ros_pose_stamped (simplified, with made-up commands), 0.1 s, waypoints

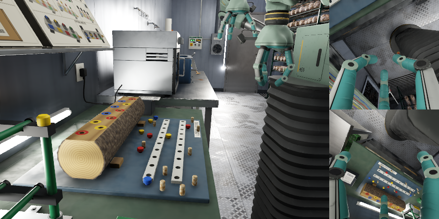R 362 -124 377, 0 0 -100, 0 100 0, 142, tips 0 -82 147, 71 41 147, -71 41 147. L 352 232 242, 0 0 -100, 0 -100 0, 36, tips 0 29 147, 21 -12 147, -22 -12 147. Base. Camera 647 906 331, 0 -97 -26, -100 -1 2
right_pose: {position: {x: 0.3621, y: -0.1237, z: 0.3768}, orientation: {x: 0.000, y: -1.000, z: 0.000, w: 0.001}}
right_gripper: {position: 0.1421}
right_thumb: {thumb_x: 0.0000, thumb_y: -0.0818, thumb_z: 0.1467}
right_index: {index_x: 0.0707, index_y: 0.0408, index_z: 0.1467}
right_middle: {middle_x: -0.0707, middle_y: 0.0408, middle_z: 0.1467}
left_pose: {position: {x: 0.3523, y: 0.2320, z: 0.2424}, orientation: {x: 1.000, y: 0.000, z: -0.001, w: 0.000}}
left_gripper: {position: 0.0364}
left_thumb: {thumb_x: 0.0000, thumb_y: 0.0290, thumb_z: 0.1471}
left_index: {index_x: 0.0215, index_y: -0.0125, index_z: 0.1470}
left_middle: {middle_x: -0.0215, middle_y: -0.0121, middle_z: 0.1471}
base: {forward: 0.0000, left: 0.0000, turn_left: 0.000}

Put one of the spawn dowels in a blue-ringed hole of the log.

right_pose: {position: {x: 0.3623, y: -0.1235, z: 0.3769}, orientation: {x: 0.000, y: -1.000, z: 0.000, w: 0.001}}
left_pose: {position: {x: 0.3532, y: 0.2326, z: 0.2421}, orientation: {x: 1.000, y: 0.000, z: 0.000, w: 0.000}}
left_gripper: {position: 0.0230}
left_thumb: {thumb_x: 0.0000, thumb_y: 0.0190, thumb_z: 0.1444}
left_index: {index_x: 0.0127, index_y: -0.0069, index_z: 0.1433}
left_middle: {middle_x: -0.0127, middle_y: -0.0076, middle_z: 0.1433}
